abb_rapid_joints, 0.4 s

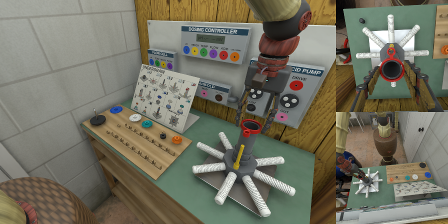R joints 36 24 29 69 0 57 -23, 577 -396 258, 0 -1 -100, 22 98 -1, 58. Torso joints 289. Base. Camera 112 -348 571, 73 39 -56, 45 -89 -3
MoveAbsJ [35.8,24.5,28.6,69.2,-0.5,57.3,-23.0], vmax, fine, tool0;
g_MoveTo 57.6;
Set_torso [289.3];
Set_base [0.0,0.0,0.0];

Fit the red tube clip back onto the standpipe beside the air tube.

MoveAbsJ [35.9,26.1,29.8,69.2,-0.5,54.5,-23.0], vmax, fine, tool0;
g_MoveTo 49.7;
